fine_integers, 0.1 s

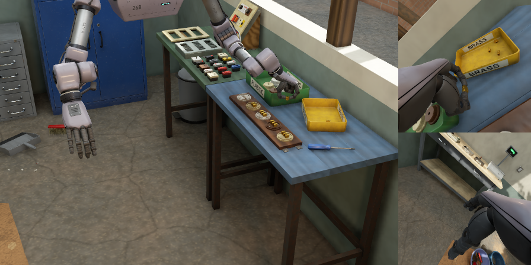R 592 -425 998, 0 0 -100, 100 0 0, 96, tips 15 -12 123, 26 105 124, 5 106 125, -16 106 122, -40 102 103. L 334 512 838, -1 -1 -100, -14 -99 1, 3, tips 14 -33 108, 22 -59 111, 5 -44 63, -12 -42 56, -28 -39 51. Base. Camera 1955 -669 1820, -78 36 -50, 42 91 0
59169,-42469,99793,22206,22208,-8,9600,1501,-1206,12306,2592,10543,12444,500,10633,12532,-1610,10618,12174,-3972,10202,10319,33410,51194,83835,31241,-2133,-81,320,1392,-3341,10814,2189,-5888,11129,500,-4435,6315,-1168,-4199,5643,-2757,-3932,5083,0,0,0

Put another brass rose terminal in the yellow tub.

59186,-42475,99799,22208,22210,-7,9600,1499,-1201,12307,2592,10539,12445,500,10631,12533,-1610,10615,12175,-3972,10200,10320,37912,55483,83835,31211,-3229,9,0,1826,-5351,9647,1988,-3661,9385,500,-4437,6306,-1144,-4120,5696,-2734,-3940,5076,4,11,-3
